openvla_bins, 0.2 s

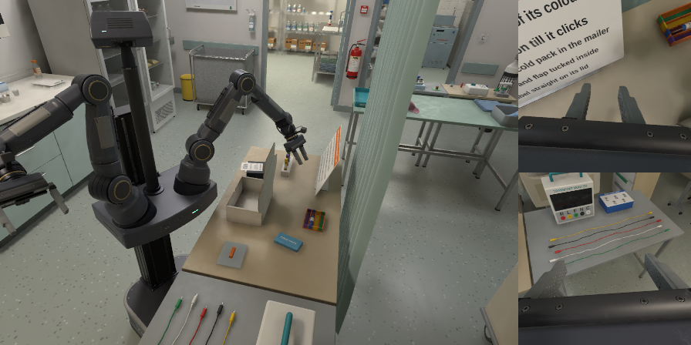R -558 118 786, 64 76 -16, -57 32 -75, 110. L 223 -62 1567, 45 87 18, -68 47 -57, 38. Base. Camera 1771, 3 -84 -55

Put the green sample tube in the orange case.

128 128 128 128 128 128 255 112 102 162 110 105 105 88 128 128 128
